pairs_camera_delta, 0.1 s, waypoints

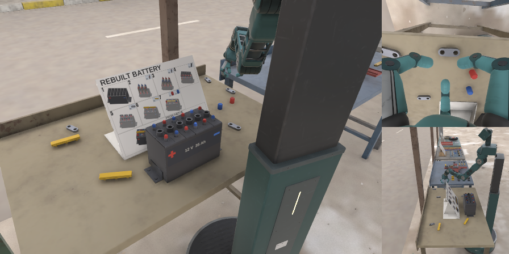R 209 -265 1387, -2 82 57, 17 57 -81, 48, tips 0 -33 138, 27 16 136, -28 16 136. Base. Camera 664, 1 -82 -57

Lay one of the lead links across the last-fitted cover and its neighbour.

position x=+8 y=+14 z=+4 rotation rx=+0.2 ry=+2.1 rz=+0.8 grip=-1 thumb thumb_x=+0 thumb_y=+1 thumb_z=-2 index index_x=+0 index_y=+1 index_z=+0 middle middle_x=+0 middle_y=+0 middle_z=+1 | base forward=+0 left=+0 turn_left=+0.0
